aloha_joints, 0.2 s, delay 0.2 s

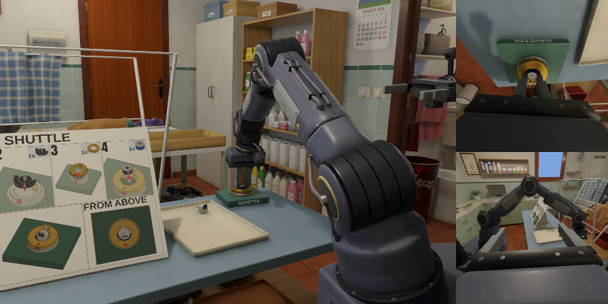R joints 25 16 17 103 57 90 57, 393 -108 352, -12 99 -7, 99 13 7, 110. L joints -6 57 -11 62 -15 43 10, 692 215 57, 33 1 -95, -5 100 0, 19. Torso joints 520. Base. Camera -419 523 385, 95 -23 -20, -23 -97 1
[-0.103, 0.993, -0.201, 1.078, -0.265, 0.755, 0.173, 0.17, 0.444, 0.286, 0.295, 1.803, 0.995, 1.572, 0.990, 1.00, 0.520, 0.000, 0.000, 0.000]

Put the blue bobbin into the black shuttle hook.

[-0.102, 0.997, -0.201, 1.072, -0.265, 0.764, 0.172, 0.26, 0.444, 0.286, 0.295, 1.802, 0.995, 1.572, 0.990, 1.00, 0.520, 0.000, 0.000, 0.000]
